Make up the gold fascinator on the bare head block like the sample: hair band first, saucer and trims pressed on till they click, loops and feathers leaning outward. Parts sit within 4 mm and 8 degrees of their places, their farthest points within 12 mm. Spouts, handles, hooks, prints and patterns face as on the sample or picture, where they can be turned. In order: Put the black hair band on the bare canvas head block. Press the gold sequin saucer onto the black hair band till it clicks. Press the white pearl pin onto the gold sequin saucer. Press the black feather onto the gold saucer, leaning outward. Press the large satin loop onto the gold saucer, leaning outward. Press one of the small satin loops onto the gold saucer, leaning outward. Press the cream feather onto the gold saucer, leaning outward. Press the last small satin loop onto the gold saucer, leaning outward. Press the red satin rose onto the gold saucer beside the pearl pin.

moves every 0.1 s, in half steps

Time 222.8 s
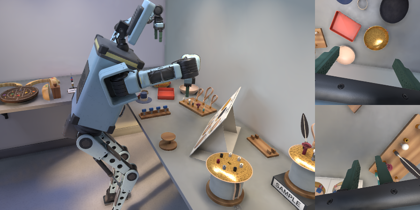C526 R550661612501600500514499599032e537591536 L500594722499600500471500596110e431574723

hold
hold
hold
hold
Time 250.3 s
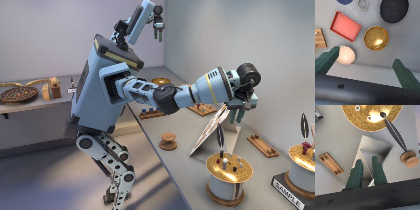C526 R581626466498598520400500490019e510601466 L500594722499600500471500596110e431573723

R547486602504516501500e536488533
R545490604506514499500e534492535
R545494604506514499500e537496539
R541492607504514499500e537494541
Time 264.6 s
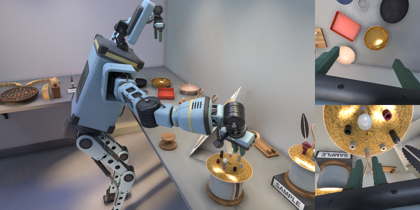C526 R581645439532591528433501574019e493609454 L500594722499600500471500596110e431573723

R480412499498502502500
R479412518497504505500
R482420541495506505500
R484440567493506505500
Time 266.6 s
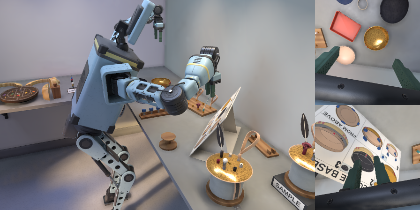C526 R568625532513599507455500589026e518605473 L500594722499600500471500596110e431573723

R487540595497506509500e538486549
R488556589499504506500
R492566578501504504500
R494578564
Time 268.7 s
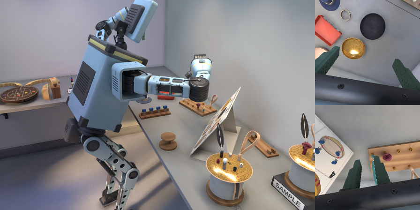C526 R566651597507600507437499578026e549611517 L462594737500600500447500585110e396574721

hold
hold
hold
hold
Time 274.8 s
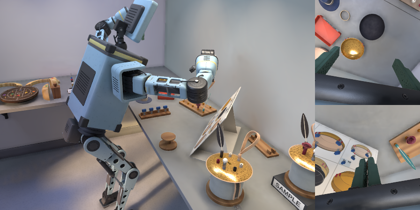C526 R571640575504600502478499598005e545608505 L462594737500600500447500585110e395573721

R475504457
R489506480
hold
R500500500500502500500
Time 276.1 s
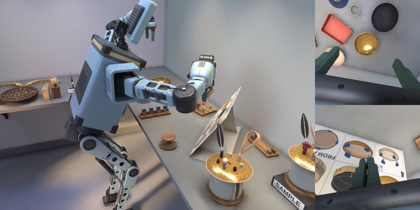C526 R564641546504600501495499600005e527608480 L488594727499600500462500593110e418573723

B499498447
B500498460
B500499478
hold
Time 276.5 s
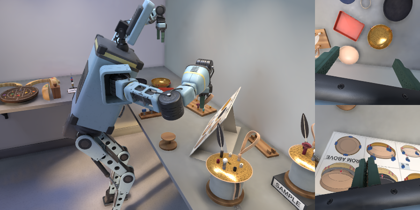C526 R559641528504600501507499600005e513608467 L505594717499600500474500597110e436573721

hold
hold
hold
hold
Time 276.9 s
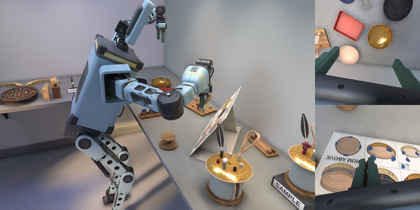C526 R559641528504600501507499600005e514608467 L505594718499600500474500597110e436573721

hold
hold
R500488490
R504474477
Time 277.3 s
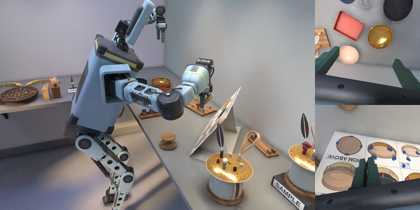C526 R559639527504600501507499600005e513608467 L505594718499600500474500597110e436573721

R509454456500504500500
R515440439500506500500
R521434428500510500500
R528436423500512498500e484470486
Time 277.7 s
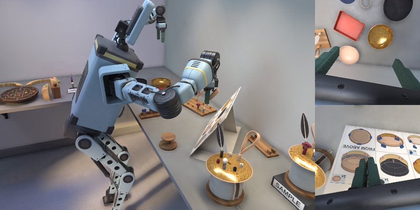C526 R562627513504600501513498599005e510605464 L505594718500600500474500597110e436573721

R538446419498512498500e488470490
R547460415498512500500e491470497 Le500500500
R555478416500512500500e501478504
R561488415500514498500e505488507
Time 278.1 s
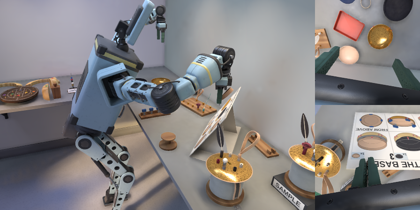C526 R573619495504600501522498598005e508599463 L505594718499600500474500597110e436574721

R554496410498514498500e505492507
R543500404498512498500
R524504397498512498500
R505506394498514498500
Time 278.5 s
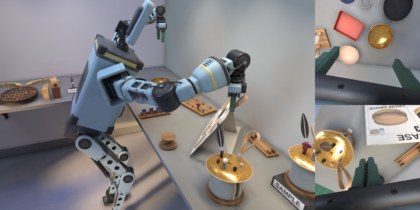C526 R580619476504600500530499595005e509597464 L505594718500600500474500597110e436574721

R487508395498514498500
R477514396498512498500
R480530402500512498500
R491548408500514498500
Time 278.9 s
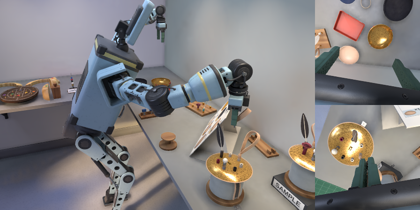C526 R576624451505600499540499591005e503600459 L504594718500600500474500597110e436574721

R503564417498514500500
R511574427498512500500
R518580438500510498500
R522578448500508498500
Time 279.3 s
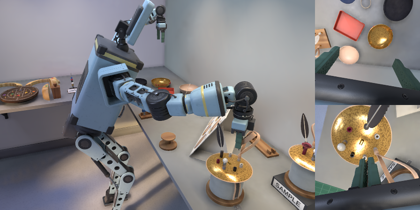C526 R578638437505600498548500588005e503604458 L505594718500600500474500597110e436574721

R519560465
R513538482e514504510
R507518493e509498505
Re504498501
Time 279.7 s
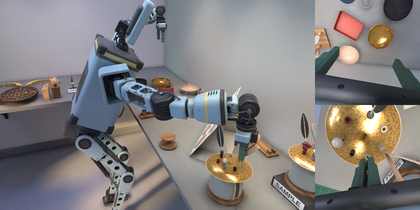C526 R580648432505600497549500587005e506605461 L505594718499600500474500597110e436573721

hold
hold
R500508500
R500514500
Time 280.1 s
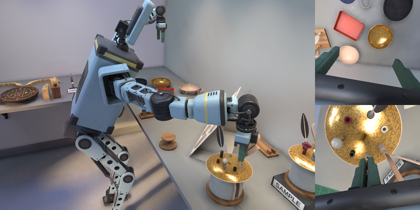C526 R580649432505600497549500587005e506605461 L505594718499600500474500597110e436573721

R500516500
R500514502
R500516502
R500516500
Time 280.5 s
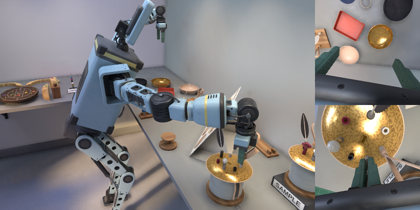C526 R580652432505600497549500587005e506607460 L505594718499600500474500597110e436573721

R500518500
R500522500
R498522498
R498528498
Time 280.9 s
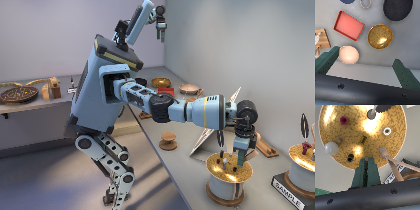C526 R580654432506600497549500587005e505608460 L504594718500600500474500597110e436573721

R496534499
R496538499
R496540499501500506500
hold
hold
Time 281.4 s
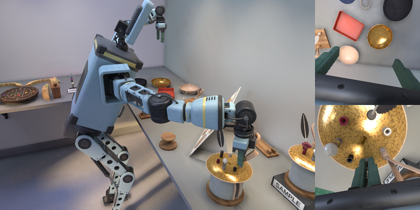C526 R580654432508600496549500587005e504608459 L504594718500600500474500597110e436573721

R498524498
R498514500
R498506500
R498502500501500504514
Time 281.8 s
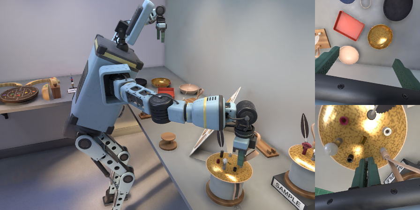C526 R580654432506600496549500587005e505608459 L505594718499600500474500597110e436574721

R498500500
hold
hold
hold
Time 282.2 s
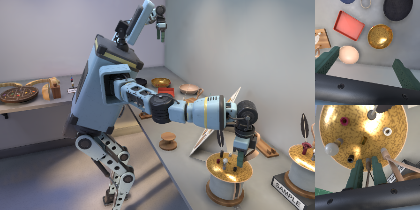C526 R580654432505600496549501587019e505608460 L505594718500600500474500597110e436573721

hold
R498486502
R495470507
R492456511
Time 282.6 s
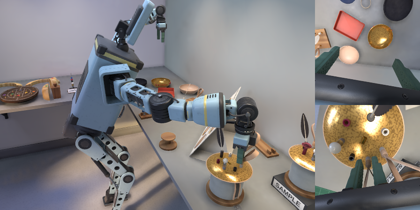C526 R580650433505600496549501587019e505607459 L505594718499600500474500597110e436573721

R489446520
R487432534500496500500
R486422549500492500500e486478490
R486424567500486500500e489480492
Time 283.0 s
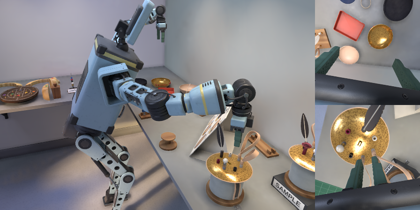C526 R577635441506600497546500589019e502603458 L505594718500600500474500597110e436573721

R487434583500482500500e491486497
R489450597500476498500e494492499
R492460603500474498500e502492502
R495474608500474498500e505492505
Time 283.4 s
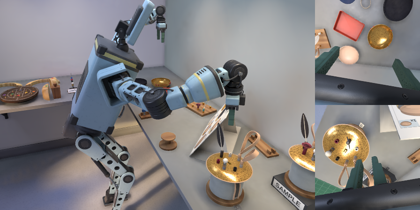C526 R575624462508600497529500596019e501601457 L505594718499600500474500597110e436574721

R498482612500472498500e516496510
R498494612502472498500e518498513
R500500613502474498500
R500502613502474498500
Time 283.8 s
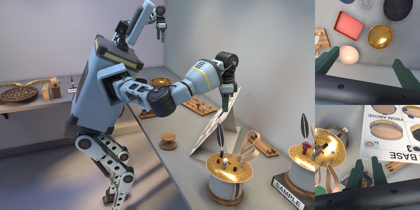C526 R575622487511599499510500600019e504600460 L505594718499600500474500597110e436574721

R500506613502474498500
R500508611502474498500
R498508612502474498500
R496506612502474498500e536492535
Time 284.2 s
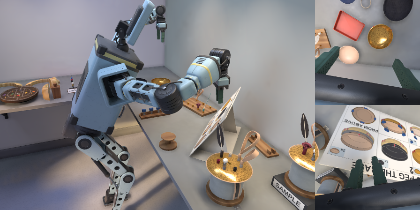C526 R575624512513599502490500599019e511600466 L505594718499600500474500597110e436574721

R492506613502474498507e539490538
R489506611502474498500e537490543
R490510613502472498500e538494545
R489506611504472497500e539494553
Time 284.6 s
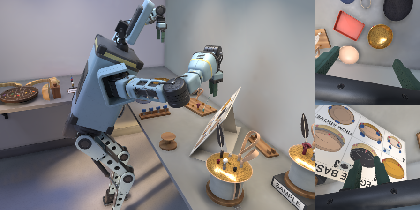C526 R573625536514599505470499595026e519598475 L505594718499600500474500597110e436573721

R487508611504474497500e537496553
R484506612502474498500
R481508610502474498500
R481506610504474497500
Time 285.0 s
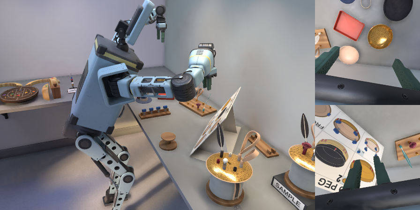C526 R569627561514599510452498588026e528597488 L505594718499600500474500597110e436573721

R479508609504474497500e529494566
R477508609502474498500
R475508609502474498500
R473510610504474497500
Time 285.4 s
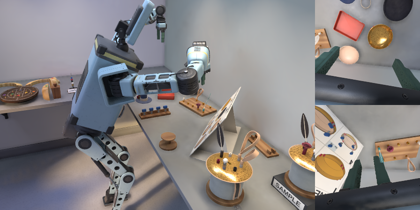C526 R564629585513598514436498577026e534596504 L505594718499600500474500597110e436573721

R473512610504474497500
R473518608504474497500e513502581
R472526606504474497500e509506582
R474532601504476497500e504508578
